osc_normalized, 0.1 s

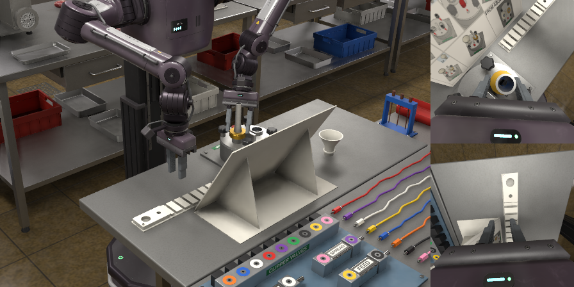R 494 -333 153, 1 0 -100, -100 -1 -1, 34. L 382 5 121, 30 -39 -87, -81 -59 -1, 52. Base. Camera 1596 -1192 1013, -65 59 -49, 67 75 1

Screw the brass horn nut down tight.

[0.002, 0.001, -0.001, 0.000, 0.000, 0.000, 0.39, 0.002, -0.001, -0.001, 0.003, 0.001, -0.278, 0.24, 0.000, 0.000, 0.000]
